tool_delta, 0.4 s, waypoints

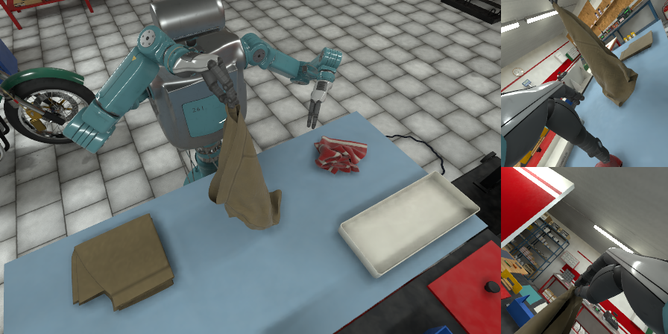R -49 381 456, 56 66 -51, 49 -75 -44, 0, tips 13 36 124, 22 47 125, 7 49 126. L 217 723 757, -9 94 -32, 27 33 90, 96, tips 15 12 123, 21 -106 124, 4 -106 125. Base. Camera 956, -2 81 59, 100 2 0

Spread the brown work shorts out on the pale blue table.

R501505495498500500500t505530487i497483491m497489494 L502497501501501501500 B500500500
